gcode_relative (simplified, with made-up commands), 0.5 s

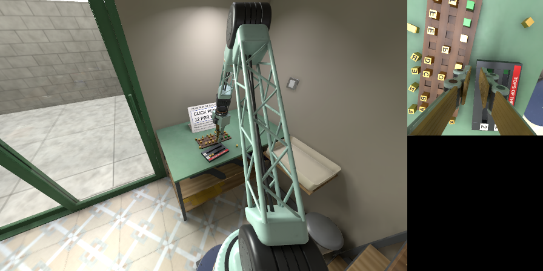R 744 -324 71, -2 2 -100, -100 -7 2, 19. Base. Camera 55 171 804, 68 -35 -64, -46 -89 0

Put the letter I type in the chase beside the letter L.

G91 G1 X82.1 Y-96.9 Z-2.9 A0.0 B-0.3 C-3.8 S18.9
